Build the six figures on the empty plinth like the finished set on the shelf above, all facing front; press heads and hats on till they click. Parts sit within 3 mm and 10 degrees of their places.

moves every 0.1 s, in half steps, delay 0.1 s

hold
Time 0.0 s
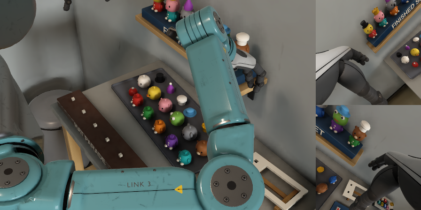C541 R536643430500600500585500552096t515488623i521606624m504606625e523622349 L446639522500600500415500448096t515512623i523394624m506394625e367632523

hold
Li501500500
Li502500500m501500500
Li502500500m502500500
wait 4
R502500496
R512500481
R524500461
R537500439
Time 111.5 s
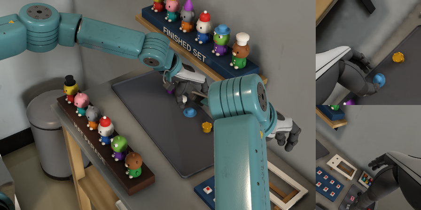C541 R545643386500600500581500559096t515488623i521606624m504606625e518625305 L519694481500600500410499456038t515480624i524427625m506427626e426631474

hold
L500504500t500497500i500503500m500503500
L500510500t500495500i500505500m500505500
L500520500i500505500m500505500
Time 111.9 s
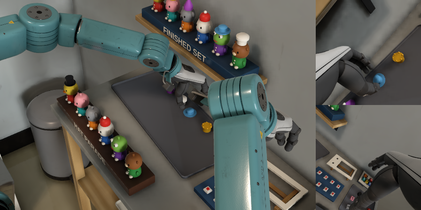C541 R545643386500600500581500559096t515488623i521606624m504606625e518625305 L519695481500600500410500456035t515478624i524428625m506429626e425631474

L500530500t500496500i500505500m500505500
L500528500t500496500i500505500m500505500
L500518500t500496500i500505500m500505500
Lt500496500i500505500m500506500
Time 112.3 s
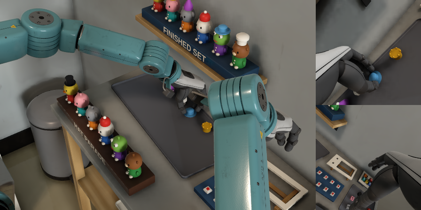C541 R545643386500600500581500559096t515488623i521606624m504606625e518625305 L519700481500600500410500456023t516473624i524435625m506435626e426634473

Lt500496500i500505500m500506500
Lt500501500i500501500m500505500
Lt500497499i499502499m500501499
Lt500490497i499504498m500503498
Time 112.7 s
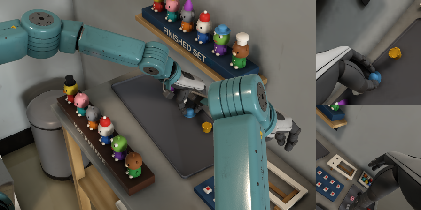C541 R545643386500600500581500559096t515488623i521606624m504606625e518625305 L519700481500600500410500456018t516473625i524439626m506441626e426634473

Lt501484495i499506498m500504497
Lt500488497i499504499m500504498
Li499505499
Lm500505498
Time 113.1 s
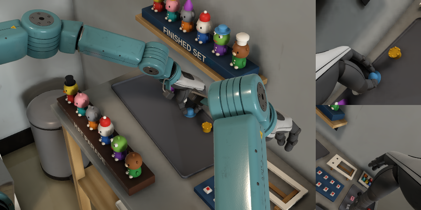C541 R545643386500600500581500559096t515488623i521606624m504606625e518625305 L519700481500600500410500456015t516469624i524439625m506440625e426634473

L499496498
L485480487t501489497
L468460472
L448448457i499506498m500506498e458458543
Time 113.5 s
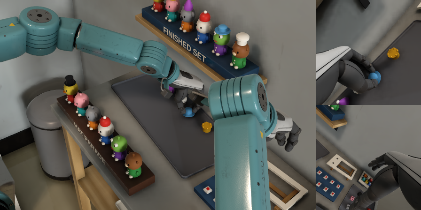C541 R545643386500600500581500559096t515488623i521606624m504606625e518625305 L517698479500600500410500456015t515470624i524440625m506440625e425633474

L437444442t501488497e454454541
L430448433t501486496i499507497m499507497e456462534
L429452429e460468526
L429458426e469472519
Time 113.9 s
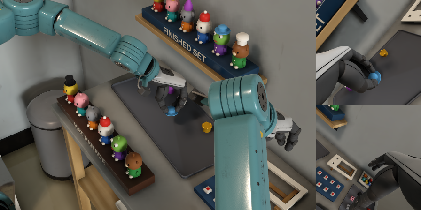C541 R545643386500600500581500559096t515488623i521606624m504606625e518625305 L503686466501600500410501456014t516469624i524440625m506440625e415625483

L431462424e475474514
L430466423e485478509
L429466421e491478505
L429472421e498480501
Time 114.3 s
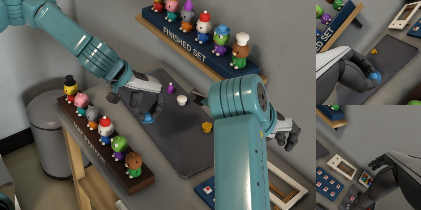C541 R545643386500600500581500559096t515488623i521606624m504606625e518625305 L488678450501600500410501456014t516469624i524440625m506440625e410619486

L434474425e509482493
L446482438e514488492
L462488454e514490492
L479496473
